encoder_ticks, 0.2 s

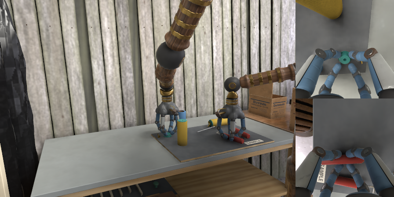R joints 58 35 -111 89 34 -77 82, 523 -151 32, 0 0 -100, 83 -55 0, 31, tips 0 -26 177, 23 -5 176, -4 24 176, -25 6 177. L joints 14 39 -58 46 34 -73 -24, 733 125 40, -1 0 -100, -63 78 0, 38, tips 0 29 179, 29 0 179, 0 -29 178, -29 0 178. Torso joints 599. Base. Camera -389 669 491, 92 -35 -20, -36 -93 -4
2713,2451,781,3059,2429,1173,2983,31,0,-26,177,23,-5,176,-4,24,176,-25,6,177,2203,2489,1385,2576,2434,1222,1772,38,0,29,179,29,0,179,0,-29,178,-29,0,178,599,0,0,2048

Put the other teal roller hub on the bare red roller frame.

2713,2451,781,3059,2430,1172,2983,16,0,-10,168,2,6,164,4,3,165,0,-8,162,2188,2491,1390,2546,2438,1244,1766,38,0,29,179,29,0,179,0,-29,179,-29,0,178,599,0,0,2048
